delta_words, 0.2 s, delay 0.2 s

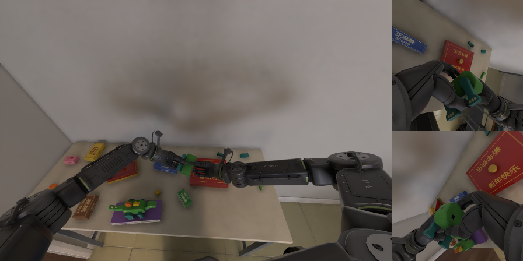R -19 531 342, -99 -6 13, 2 85 53, 43, tips 13 8 104, 20 63 105, 4 64 104, -8 29 85, -19 36 84. L -44 527 344, 92 15 -35, -6 -85 -52, 62, tips 13 -2 104, 20 -76 105, 5 -76 105, -8 -34 55, -18 -33 50. Base. Camera 745, 0 70 72, 100 0 0

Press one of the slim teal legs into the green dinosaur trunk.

R right 0 close 15t503543486i498479494m500479493r500500500l500500500 L right 1 near 1 close 9t500494500i500505500m500505500r500500500l500500500 B500500500
